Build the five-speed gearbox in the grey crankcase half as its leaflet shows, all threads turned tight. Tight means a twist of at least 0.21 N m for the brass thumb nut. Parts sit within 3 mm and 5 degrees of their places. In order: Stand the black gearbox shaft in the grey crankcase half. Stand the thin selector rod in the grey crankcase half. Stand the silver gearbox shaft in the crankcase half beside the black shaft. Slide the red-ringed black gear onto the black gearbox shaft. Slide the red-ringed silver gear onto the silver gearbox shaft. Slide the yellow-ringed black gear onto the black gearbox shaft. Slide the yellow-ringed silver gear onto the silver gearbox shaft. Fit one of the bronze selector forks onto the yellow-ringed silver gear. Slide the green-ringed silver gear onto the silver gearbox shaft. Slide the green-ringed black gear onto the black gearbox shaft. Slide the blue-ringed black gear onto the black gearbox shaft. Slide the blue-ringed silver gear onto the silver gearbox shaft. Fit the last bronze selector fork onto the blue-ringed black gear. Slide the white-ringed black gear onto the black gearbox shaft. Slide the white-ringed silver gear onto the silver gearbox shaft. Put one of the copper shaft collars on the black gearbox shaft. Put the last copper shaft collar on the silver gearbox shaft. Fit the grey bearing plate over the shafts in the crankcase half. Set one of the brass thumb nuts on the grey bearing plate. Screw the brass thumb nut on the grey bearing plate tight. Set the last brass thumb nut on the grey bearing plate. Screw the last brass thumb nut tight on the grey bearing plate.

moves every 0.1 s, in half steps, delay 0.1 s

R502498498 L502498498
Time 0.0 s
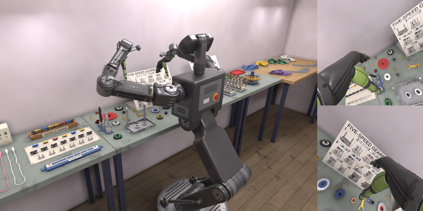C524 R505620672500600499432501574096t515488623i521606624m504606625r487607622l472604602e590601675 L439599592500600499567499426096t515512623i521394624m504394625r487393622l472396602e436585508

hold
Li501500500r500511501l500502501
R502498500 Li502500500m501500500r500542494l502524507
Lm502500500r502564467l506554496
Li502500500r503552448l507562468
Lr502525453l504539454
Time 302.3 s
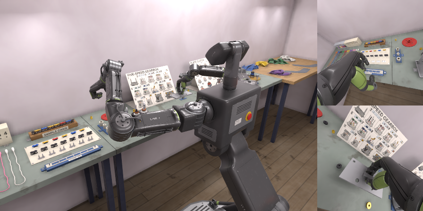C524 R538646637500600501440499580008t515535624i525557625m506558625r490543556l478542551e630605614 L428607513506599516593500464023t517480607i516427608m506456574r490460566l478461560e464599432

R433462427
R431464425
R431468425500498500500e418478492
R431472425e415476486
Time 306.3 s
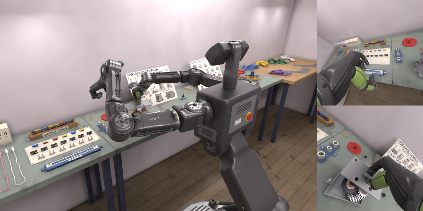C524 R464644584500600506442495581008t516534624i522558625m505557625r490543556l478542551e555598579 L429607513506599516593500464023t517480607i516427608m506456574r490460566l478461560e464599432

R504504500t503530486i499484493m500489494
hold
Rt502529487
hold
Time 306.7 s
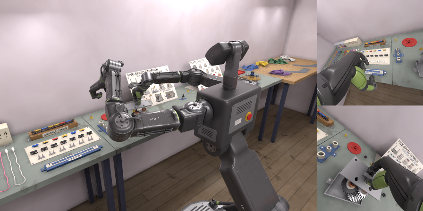C524 R464644584500600506442495581008t517534624i523557625m505556624r490543556l478542551e555598579 L428607513506599516593500464023t517480607i516427608m506456574r490460566l478461560e464599433

hold
R504500500
R504496500
hold
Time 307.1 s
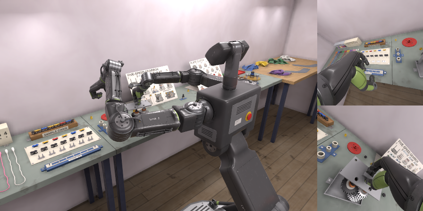C524 R464644585500600506442495581008t517534624i523557625m505556624r490543556l478542551e555598579 L428607513506599516593500464023t517480607i516427608m506456574r490460566l478461560e464599433

R506496500t501530486i497485494m500490495
R504496500
R502496502
R500498500
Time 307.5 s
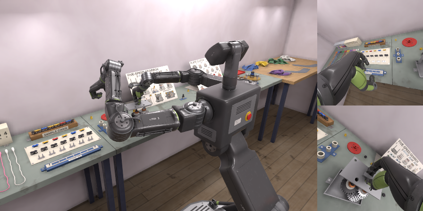C524 R464644585500600505442496581008t516534624i523558625m506557625r490543556l478542551e555598580 L428607513506599516593500464023t517480607i516427608m506456574r490460566l478461560e464599432

R500498498
R502498496
R504498494
R506498494
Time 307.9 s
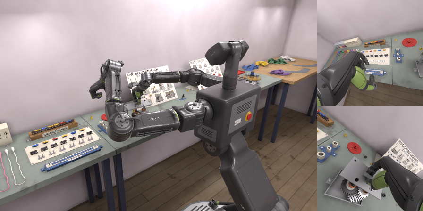C524 R463644584500600505442496581008t515534624i523558625m506557625r490543556l478542551e554598579 L428607513506599516593500464023t517480607i516427608m506456574r490460566l478461560e464599432

R508498496
R510498500
R510498504t501529487
R506498506
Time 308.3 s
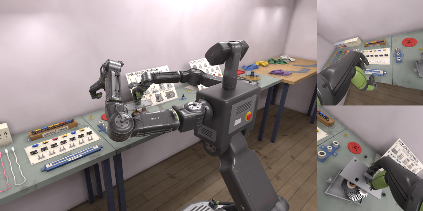C524 R464644584500600506442496581008t515534624i523558625m506557625r490543556l478542551e555598580 L428607513506599516593500464023t517480607i516427608m506456574r490460566l478461560e464599432

R504498506
R500498506
R498500504
R496500498
